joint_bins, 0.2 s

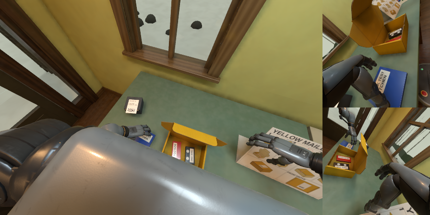R joints -48 65 31 131 108 -58 -60, 332 -358 248, 7 12 -99, 49 86 14, 82, tips 17 -2 124, 28 96 124, 6 96 124, -17 96 121. L joints -45 62 -31 133 13 -22 3, 230 208 76, 2 -2 -100, -70 71 -3, 96, tips 18 12 122, 29 -106 123, 6 -107 125, -18 -107 121. Torso joints 796. Base. Head 21 60. Camera 112 24 753, 46 18 -87, 36 -93 0

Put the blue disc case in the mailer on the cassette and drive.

128 128 128 128 128 128 128 219 128 128 128 128 128 128 128 128 128 128 128 128 128 128 128 128 128 128 128 255 128 128 128 128 128 128 128 128 128 128 128 128 128 128 128 128 128 128
